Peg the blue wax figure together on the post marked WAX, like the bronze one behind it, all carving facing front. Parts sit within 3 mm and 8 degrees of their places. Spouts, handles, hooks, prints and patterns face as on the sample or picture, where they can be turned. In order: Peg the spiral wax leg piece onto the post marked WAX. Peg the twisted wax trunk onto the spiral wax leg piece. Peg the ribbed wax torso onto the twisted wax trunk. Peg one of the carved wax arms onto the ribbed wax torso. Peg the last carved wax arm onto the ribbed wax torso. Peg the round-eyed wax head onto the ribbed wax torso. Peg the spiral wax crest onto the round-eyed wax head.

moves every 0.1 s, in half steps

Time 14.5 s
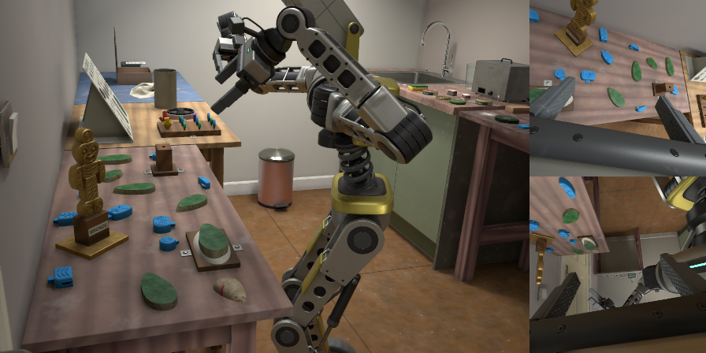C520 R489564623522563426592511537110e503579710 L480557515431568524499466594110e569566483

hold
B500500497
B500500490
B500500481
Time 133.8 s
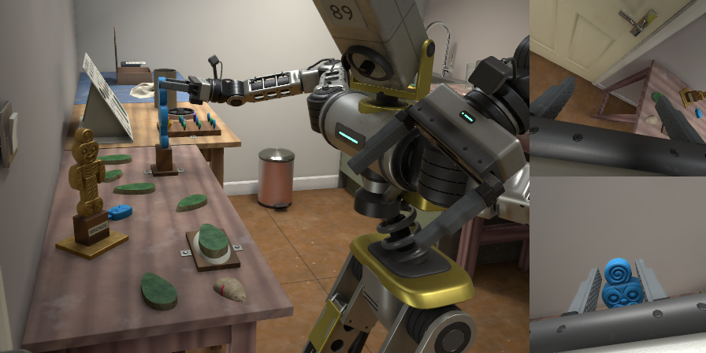C520 R432567612405484472472499596047e554560616 L535557374427568491458466584110e629567384

R512498503
R526498508
R538496511
R545492513
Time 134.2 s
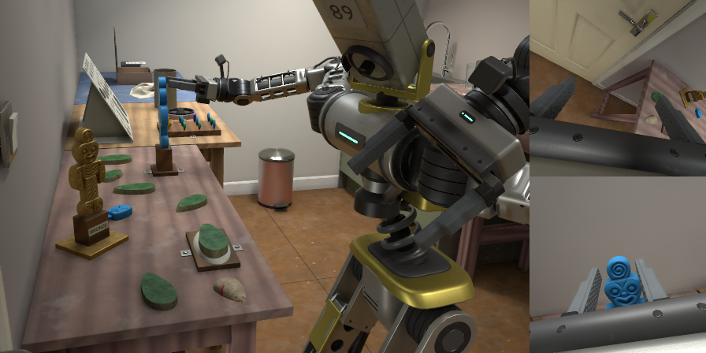C520 R438567614405484472472499596047e558559615 L535557374427568491458466584110e629567384

R551476514
R554458515498500501510
R545454513
R533458510500500500527
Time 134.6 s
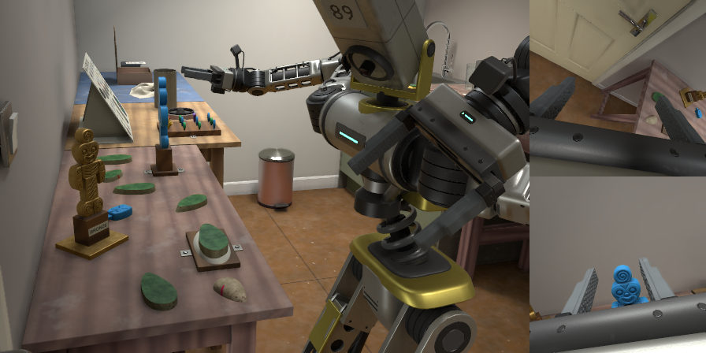C520 R449559617405483473472500596071e567553611 L535557374427568491458466584110e629567384

R519472506
R508486501
R501496502
hold
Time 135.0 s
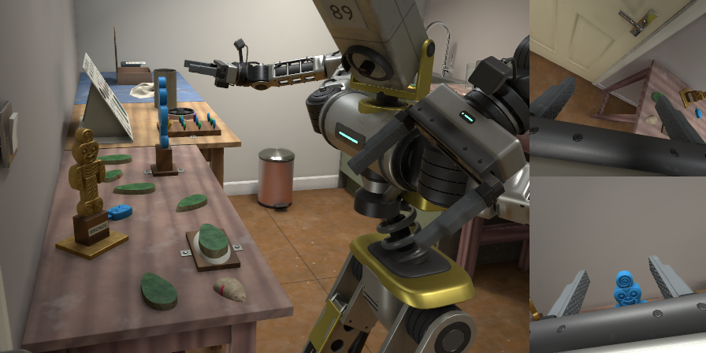C520 R450556618405484473472499596081e569550610 L535557374427568491458466584110e629567385

hold
R500500500
hold
hold
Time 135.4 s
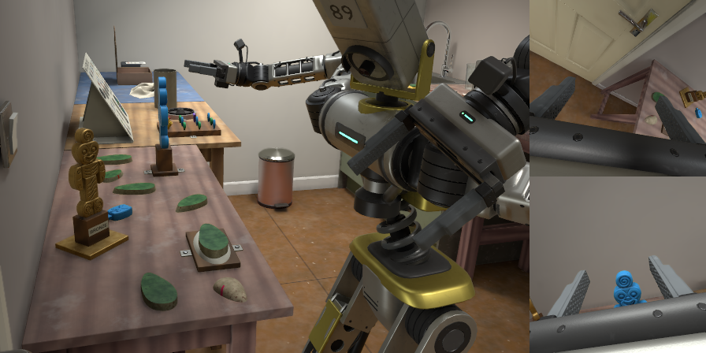C520 R450556618405484473472499596081e569550610 L535557374427568491458466584110e629567385

hold
hold
hold
hold
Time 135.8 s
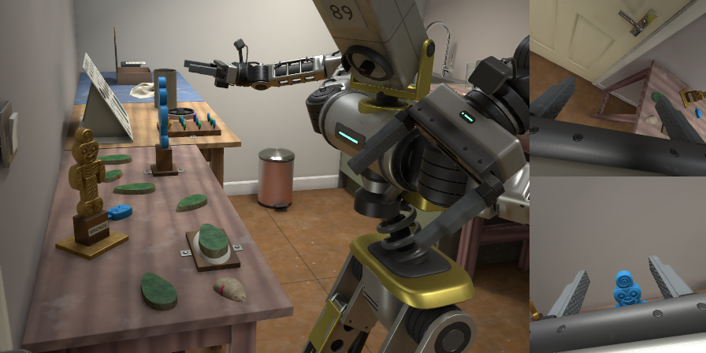C520 R450556618405484473472499596081e569550610 L535557374427568491458466584110e629567385

done
